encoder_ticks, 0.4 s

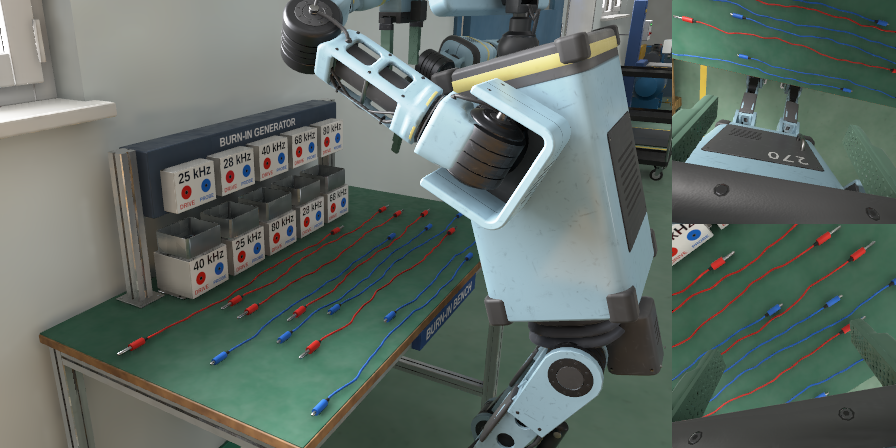R joints 133 60 -105 137 -97 92 -84, 389 -275 276, 31 -18 -93, -36 -93 6, 110. L joints 134 8 -62 97 -58 115 -77, 299 3 507, 0 0 -100, 0 -100 0, 110. Torso joints 471. Base. Camera -240 1129 624, 49 -80 -35, -85 -52 0
3563,2730,854,3604,950,3090,1090,110,3569,2141,1348,3148,1390,3361,1167,110,471,0,0,2048

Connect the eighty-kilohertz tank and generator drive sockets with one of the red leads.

3545,2729,835,3583,916,3093,1118,62,3606,2197,1247,3189,1399,3294,1174,65,471,0,0,2048
